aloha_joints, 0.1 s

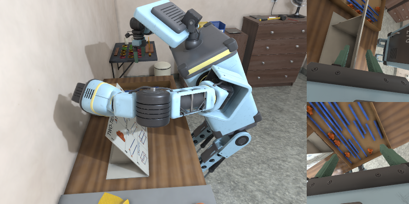R joints 142 71 -87 124 -68 106 -104, 375 -329 307, 0 1 -100, -35 -94 -1, 110. L joints 140 40 -117 87 -27 77 132, 492 149 253, -38 -58 -72, -88 -2 48, 44. Torso joints 391. Base. Camera 334 900 770, -2 -83 -55, -100 5 -3
[2.447, 0.703, -2.042, 1.517, -0.477, 1.341, 2.300, 0.40, 2.480, 1.248, -1.522, 2.170, -1.195, 1.846, -1.808, 1.00, 0.391, 0.000, 0.000, 0.000]

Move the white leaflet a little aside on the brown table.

[2.447, 0.703, -2.042, 1.516, -0.477, 1.341, 2.300, 0.04, 2.480, 1.248, -1.522, 2.170, -1.196, 1.846, -1.808, 1.00, 0.391, 0.000, 0.000, 0.000]
